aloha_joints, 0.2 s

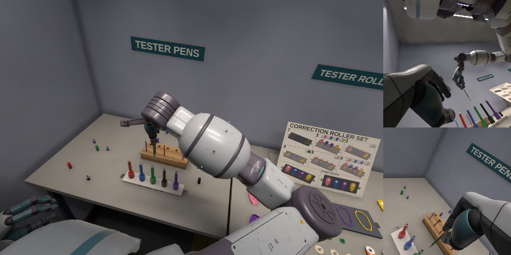R joints 88 49 -58 135 55 -84 51, 586 -71 1118, 8 4 -100, 90 43 9, 0, tips 21 44 153, 25 66 156, 9 55 86. L joints -36 9 16 137 147 -50 -123, 292 177 966, 78 -57 -26, -21 15 -97, 30, tips 22 -33 154, 30 -83 155, 6 -84 154. Torso joints 488. Base. Camera 74 -304 1598, 79 13 -60, 23 -97 8
[-0.620, 0.159, 0.277, 2.393, 2.561, -0.866, -2.147, 0.25, 0.022, -0.033, 0.154, 0.030, -0.083, 0.155, 0.006, -0.084, 0.154, 1.541, 0.857, -1.013, 2.348, 0.952, -1.463, 0.884, 0.00, 0.021, 0.044, 0.153, 0.025, 0.066, 0.156, 0.009, 0.055, 0.086, 0.488, 0.000, 0.000, 0.000]

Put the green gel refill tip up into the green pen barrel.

[-0.619, 0.160, 0.277, 2.394, 2.561, -0.864, -2.146, 0.25, 0.022, -0.033, 0.154, 0.030, -0.083, 0.154, 0.006, -0.083, 0.154, 1.514, 0.854, -1.030, 2.374, 0.921, -1.466, 0.908, 0.00, 0.022, 0.049, 0.152, 0.025, 0.063, 0.155, 0.009, 0.055, 0.086, 0.487, 0.000, 0.000, 0.000]
